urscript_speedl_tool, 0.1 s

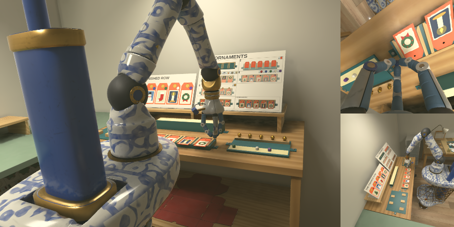R 150 343 973, 0 100 -1, -5 1 100, 9, tips 0 -13 146, 10 6 146, -11 6 146. Base. Camera 1248, -2 24 97, 100 9 0

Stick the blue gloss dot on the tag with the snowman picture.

speedl(in_tool([0.198, 0.125, 0.001, 0.00, 0.00, 0.00]), a=5)
rq_move(255)
set_thumb([0.000, 0.000, 0.000])
set_index([0.000, 0.000, 0.000])
set_middle([0.000, 0.000, 0.000])
set_base([0.000, 0.000, 0.00])
